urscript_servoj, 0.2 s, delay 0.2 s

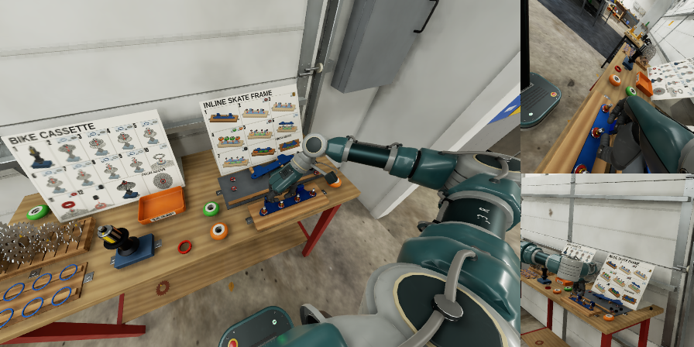R joints 69 77 -83 111 115 -61 -68, 409 -231 57, 0 0 -100, 1 100 0, 10, tips 18 30 106, 17 65 108, 6 44 74, -10 41 66, -21 40 58. Torso joints 696. Base. Head -23 48. Camera 125 -36 566, 62 -26 -74, -39 -92 0
servoj([1.2115, 1.3419, -1.4484, 1.9293, 2.0130, -1.0681, -1.1791])
rq_move(229)
set_thumb([0.018, 0.030, 0.106])
set_index([0.017, 0.065, 0.108])
set_middle([0.006, 0.044, 0.074])
set_ring([-0.010, 0.041, 0.066])
set_little([-0.021, 0.040, 0.058])
set_torso([0.696])
set_base([0.000, 0.000, 0.0000])
set_head([-0.3957, 0.8349])

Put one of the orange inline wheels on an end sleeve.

servoj([1.2514, 1.3577, -1.4073, 1.9515, 2.0341, -1.1302, -1.1358])
set_thumb([0.017, 0.030, 0.106])
set_middle([0.007, 0.044, 0.074])
set_little([-0.022, 0.040, 0.059])
set_head([-0.3935, 0.8347])
